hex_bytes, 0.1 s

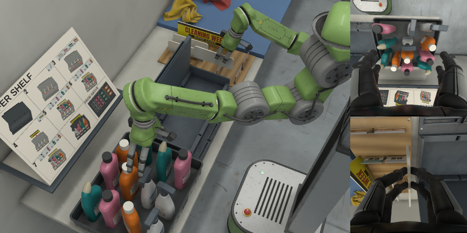R 207 1173 1231, -24 96 12, -44 1 -90, 0, tips 18 -7 146, 18 8 147, -18 8 146, -18 -7 146. L -80 965 613, 0 100 0, -43 0 -90, 126, tips 18 74 147, 18 -74 147, -18 -74 147, -18 74 147. Base. Camera 1311, 0 79 61, 100 0 0

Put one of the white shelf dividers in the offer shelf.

84595C7FB8067EB802FFF8008008008008008008008008008008008007FD804803800800800000800800800800800800800800800800800800800800800
